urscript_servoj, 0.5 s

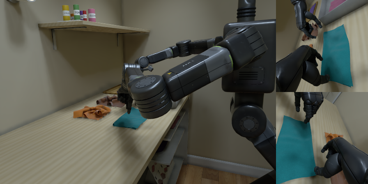R joints 88 34 -102 81 104 -40 -21, 552 -91 879, -3 2 -100, 50 87 0, 31, tips 15 15 124, 15 79 125, 7 44 74, -10 40 66, -21 39 59. L joints 62 40 -68 105 62 -59 0, 486 82 880, 10 5 -99, -52 85 -1, 31, tips 15 -15 124, 15 -78 125, 7 -43 74, -10 -40 66, -21 -39 59. Torso joints 296. Base. Camera 84 926 1191, 37 -90 -24, -93 -38 -2
servoj([1.5405, 0.5985, -1.7813, 1.4067, 1.8103, -0.7025, -0.3650]) # right
rq_move(172) # right
set_thumb([0.015, 0.015, 0.124]) # right
set_index([0.015, 0.079, 0.125]) # right
set_middle([0.007, 0.044, 0.074]) # right
set_ring([-0.010, 0.040, 0.066]) # right
set_little([-0.021, 0.039, 0.059]) # right
servoj([1.0783, 0.6922, -1.1897, 1.8263, 1.0734, -1.0374, -0.0026]) # left
rq_move(173) # left
set_thumb([0.015, -0.015, 0.124]) # left
set_index([0.015, -0.078, 0.125]) # left
set_middle([0.007, -0.043, 0.074]) # left
set_ring([-0.010, -0.040, 0.066]) # left
set_little([-0.021, -0.039, 0.059]) # left
set_torso([0.296])
set_base([0.000, 0.000, 0.0000])

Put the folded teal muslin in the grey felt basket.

servoj([1.4768, 0.4683, -1.6918, 1.2510, 1.9765, -0.8509, -0.7691]) # right
servoj([1.1080, 0.6321, -1.2511, 1.8239, 1.1854, -1.0083, -0.2533]) # left
set_index([0.015, -0.079, 0.126]) # left
set_middle([0.007, -0.044, 0.073]) # left
set_little([-0.021, -0.040, 0.059]) # left
set_torso([0.294])
set_base([0.000, 0.000, -0.0001])
